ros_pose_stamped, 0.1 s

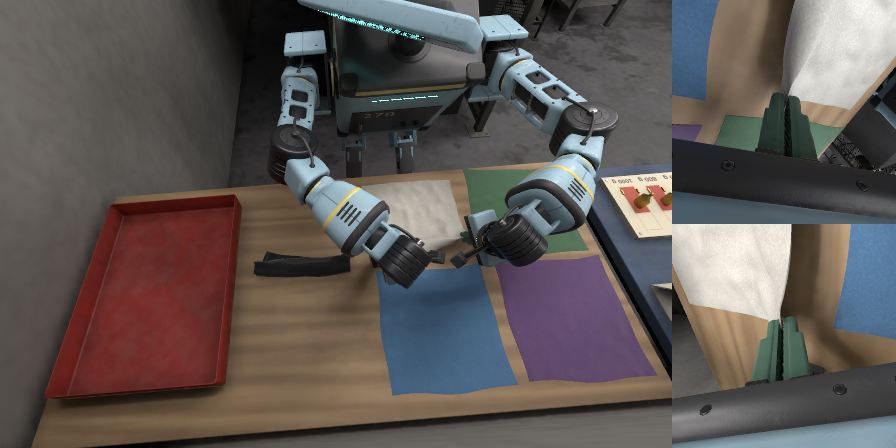R 543 -98 909, -51 -1 -86, 85 14 -50, 3. L 523 106 909, -50 -1 -87, -84 -22 49, 3. Base. Camera 863 -209 1597, -51 0 -86, 7 100 -4
right_pose: {position: {x: 0.5432, y: -0.0980, z: 0.9089}, orientation: {x: -0.632, y: -0.729, z: 0.177, w: 0.195}}
right_gripper: {position: 0.0027}
left_pose: {position: {x: 0.5229, y: 0.1057, z: 0.9085}, orientation: {x: 0.754, y: -0.603, z: -0.200, w: 0.165}}
left_gripper: {position: 0.0027}
base: {forward: 0.0000, left: 0.0000, turn_left: 0.000}

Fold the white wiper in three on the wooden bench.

right_pose: {position: {x: 0.5499, y: -0.0977, z: 0.9009}, orientation: {x: -0.633, y: -0.729, z: 0.176, w: 0.191}}
right_gripper: {position: 0.0046}
left_pose: {position: {x: 0.5282, y: 0.1055, z: 0.9026}, orientation: {x: 0.755, y: -0.604, z: -0.196, w: 0.164}}
left_gripper: {position: 0.0043}
base: {forward: 0.0000, left: -0.0001, turn_left: 0.000}
